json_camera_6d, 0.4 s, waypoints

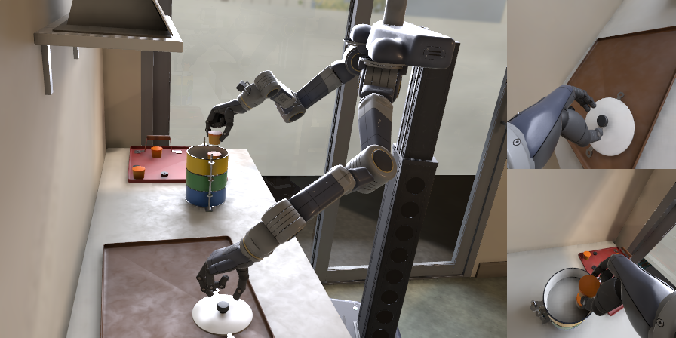R -126 -112 1543, -33 94 7, -83 -33 44, 23, tips 15 20 124, 14 71 125, 7 45 63, -10 43 56, -22 42 51. L -65 268 1032, -9 92 37, 96 17 -20, 42, tips 15 -18 124, 24 -75 126, 6 -75 125, -9 -40 66, -21 -39 60. Base. Camera 706, 9 -92 -37
{"right": {"position": [-0.126, -0.112, 1.543], "rotation": [-0.442, -0.085, -0.893, -0.833, -0.329, 0.444], "gripper": 0.023, "thumb": [0.015, 0.020, 0.124], "index": [0.014, 0.071, 0.125], "middle": [0.007, 0.045, 0.063], "ring": [-0.010, 0.043, 0.056], "little": [-0.022, 0.042, 0.051]}, "left": {"position": [-0.065, 0.268, 1.032], "rotation": [0.250, -0.343, 0.905, 0.964, 0.172, -0.201], "gripper": 0.042, "thumb": [0.015, -0.018, 0.124], "index": [0.024, -0.075, 0.126], "middle": [0.006, -0.075, 0.125], "ring": [-0.009, -0.040, 0.066], "little": [-0.021, -0.039, 0.060]}, "base": [0.000, 0.000, 0.000]}

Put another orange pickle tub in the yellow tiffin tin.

{"right": {"position": [-0.161, -0.085, 1.496], "rotation": [-0.426, -0.082, -0.901, -0.843, -0.327, 0.428], "gripper": 0.008, "thumb": [0.016, 0.033, 0.121], "index": [0.016, 0.058, 0.122], "middle": [0.007, 0.045, 0.063], "ring": [-0.010, 0.043, 0.056], "little": [-0.022, 0.042, 0.051]}, "left": {"position": [-0.065, 0.268, 1.032], "rotation": [0.251, -0.343, 0.905, 0.964, 0.172, -0.202], "gripper": 0.042, "thumb": [0.015, -0.018, 0.124], "index": [0.024, -0.074, 0.125], "middle": [0.006, -0.075, 0.125], "ring": [-0.009, -0.040, 0.066], "little": [-0.021, -0.039, 0.060]}, "base": [0.000, 0.000, 0.000]}
